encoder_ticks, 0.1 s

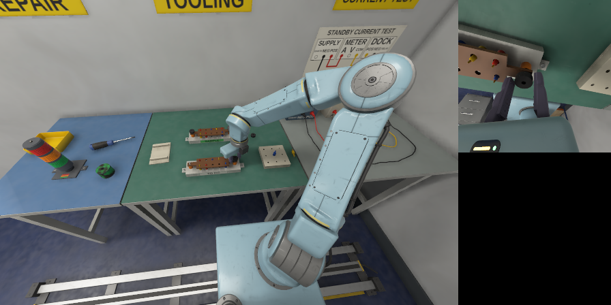R joints 39 35 72 126 -61 60 -163, 427 98 65, 0 0 -100, 47 -88 0, 33. Torso joints 352. Base. Camera 17 177 586, 64 -6 -77, -10 -100 0
2494,2451,2870,3483,1351,2731,193,33,352,0,0,2048

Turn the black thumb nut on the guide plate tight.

2490,2450,2867,3485,1352,2727,203,23,352,0,0,2048
